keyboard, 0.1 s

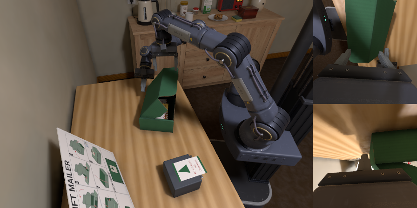R -84 690 859, -10 62 -78, 99 0 -13, 0. L 40 501 790, 8 100 -2, -99 9 13, 85. Base. Camera 758, -1 68 73, 100 1 0

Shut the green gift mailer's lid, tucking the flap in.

R> d7 r1 s5 L> d1 f16 s4
